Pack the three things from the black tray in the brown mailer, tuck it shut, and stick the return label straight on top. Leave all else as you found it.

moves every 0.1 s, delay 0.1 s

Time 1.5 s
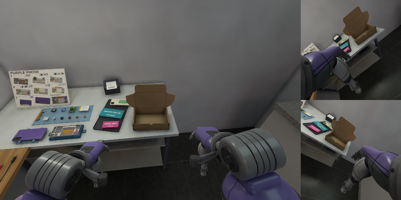C541 R538603306500600500501500600096t515488623i521606624m504606625r487607622e561608235 L460619305500600500499500400096t515512623i521394624m504394625r487393622e432607221

hold
R500504500e499503500 L500504499
R500512499499500500500e498511499 L500512499499500500500e503510499
R500520499e496519499 L500520499e505519499
R500527499499500500500e495524497 L500524499e505523498
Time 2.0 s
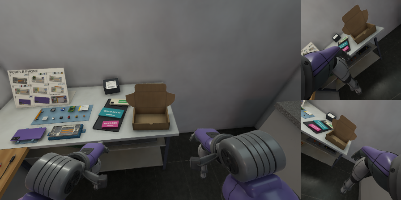C541 R538604304500600499501501600096t515488623i521606624m504606625r487607622e560608233 L460620303500600499499499400096t515512623i521394624m504394625r487393622e433607218

R500535498497500500500e497525493 L500527500e504524496
R500534497497500500500e499523494 L500523501e503522498
R500529497497500500500e500522496 L500519501e503521500
R500525497497500500500e499521498 L500517501e503521501
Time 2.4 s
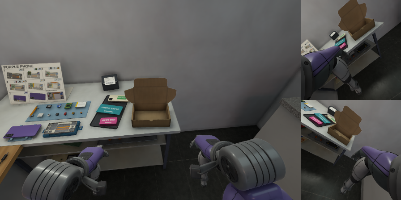C541 R538608301500600495501505600096t515488623i521606624m504606625r487607622e559607228 L460621300500600499499499400096t515512623i521394624m504394625r487393622e434606215

R500519497e499520502 L500513501501500500500e503520503
R500510498e499514504 L500506501e503514503
hold
hold
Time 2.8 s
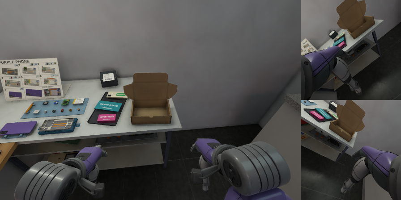C541 R538607298500600493501507600096t515488623i521606624m504606625r487607622e559608227 L459618299500600500499500400096t515512623i521394624m504394625r487393622e436607214

hold
R500501500
hold
R500500502
R500500505503499500500e509499500 L500500500
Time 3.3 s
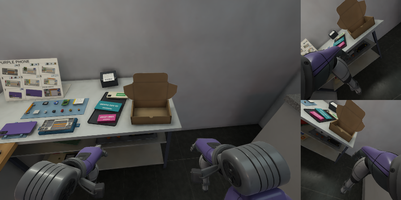C541 R538608298500600493501507600096t515488623i521606624m504606625r487607622e559608227 L460618299500600500499500400096t515512623i521394624m504394625r487393622e436607214

R500501511506497500500e519497499
R499501515508495501500e527495499
R497500519510493503500e535492500
R495501520511491505500e542488499
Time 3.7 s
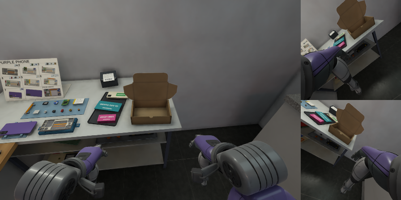C541 R538608304500600502495498600096t515488623i521606624m504606625r487607622e569606228 L460618299500600500499500400096t515512623i521394624m504394625r487393622e436607214

R494501518511490507500e547483498
R493502515510490510500e551477498
R494502511508491512500e551473498
R495502507505491514500e552468498
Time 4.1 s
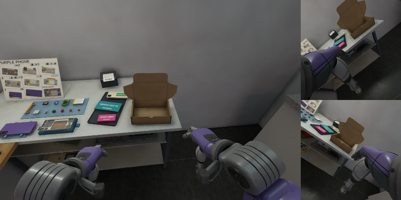C541 R535608312488598516483482597096t515488623i521606624m504606625r487607622e590597228 L460618299500600500499500400096t515512623i521394624m504394625r487393622e436607214

R498501503503492515500e547464499
R501500500501494516500e544461498
R505498498499496515500e538462498
R507497498498498514500e530465499
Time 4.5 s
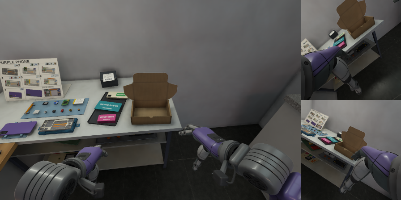C541 R533608313466592517478474594096t515488623i521606624m504606625r487607622e608582227 L460618299500600500499500400096t515512623i521394624m504394625r487393622e436607214

R507496498498499512500e524468500
R507496499498500509500e517475500
R506496500498500506500e511483500
R503498500499500504500e505491500
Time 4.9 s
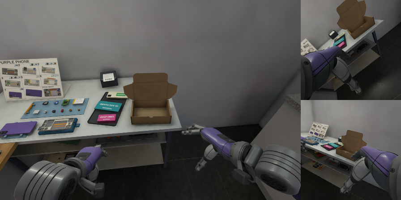C541 R536606312453587514480474594096t515488623i521606624m504606625r487607622e615573227 L460618299500600500499500400096t515512623i521394624m504394625r487393622e436607214

hold
hold
L497499506500500499500
L494497513
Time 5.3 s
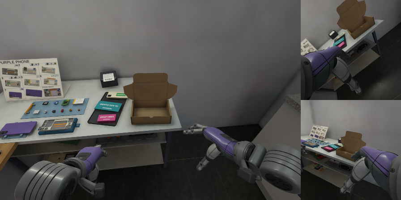C541 R536606312450585514481474595096t515488623i521606624m504606625r487607622e616570227 L460618299500600500499500400096t515512623i521394624m504394625r487393622e436607215

L489495525499501497500
L485493535499502496500
L482491542499502495500
L480490545499502494500
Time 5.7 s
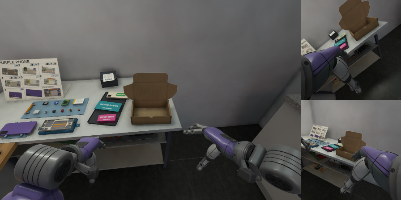C541 R536606312450585514481474595096t515488623i521606624m504606625r487607622e616570227 L456616309504600499498499400096t515512623i521394624m504394625r487393622e434607224

L479489546499502494500
L480489546500501495500
L480490546500501495500
L480490547499501495500
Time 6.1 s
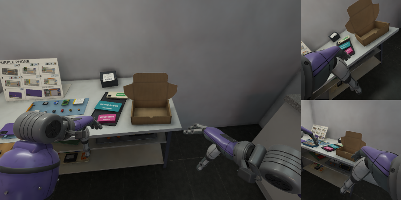C541 R536606312450586514481474595096t515488623i521606624m504606625r487607622e616570227 L447611330513599497495497400096t515512623i521394624m504394625r487393622e429601248

L479490546499502494500
L480490545500502494500
L481491543500501495500
L484492538500501496500
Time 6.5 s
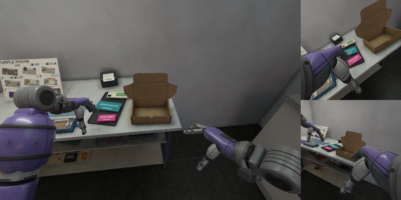C541 R536606312450586514481474595096t515488623i521606624m504606625r487607622e616570227 L439608348521598494492496400096t515512623i521394624m504394625r487393622e427594261

L488494528500501497500
L492496518
L496499509
hold
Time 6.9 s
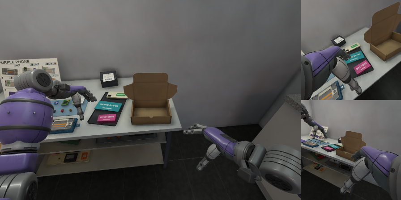C541 R536606312450586514481474595096t515488623i521606624m504606625r487607622e616570227 L434605361525596493490495401096t515512623i521394624m504394625r487393622e426585272

hold
hold
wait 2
Li499500500m500507500r500502500
Li497500500m500533494r500520501
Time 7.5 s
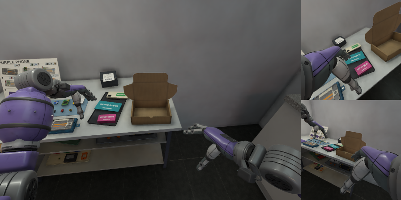C541 R536606312450585514481474595096t515488623i521606624m504606625r487607622e616570227 L434605361525597494491496401096t515512623i521394624m504394625r487393622e426585272

Li495500500m501555473r501552487
Li495500500m502550457r502562457
Lm502527461r502541447
hold
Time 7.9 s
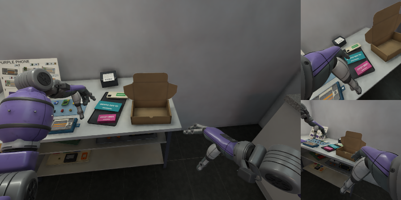C541 R536606312450585514481474595096t515488623i521606624m504606625r487607622e616570227 L434605361525597494491496401073t515512623i516395624m505453591r489456593e426585272

Lm500502493r501501487
Lm500500495r501500495
hold
B501499500
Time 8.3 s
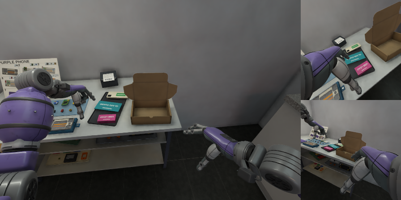C541 R536606312450585514481474595096t515488623i521606624m504606625r487607622e616570227 L434605361525597494490496401072t515512623i515395624m506456576r490460568e426585272

B507496501
B519490503
B532484505
B542478506
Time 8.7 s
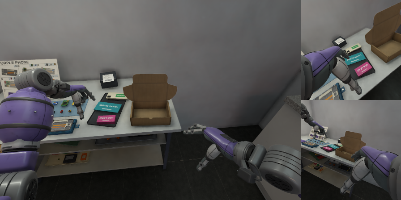C541 R537606312450586514481473595096t515488623i521606624m504606625r487607622e618571230 L434605361525597494490496401072t515512623i515395624m506456575r491460566e427585275

B549474507
B554472508
B556471509
B553473508
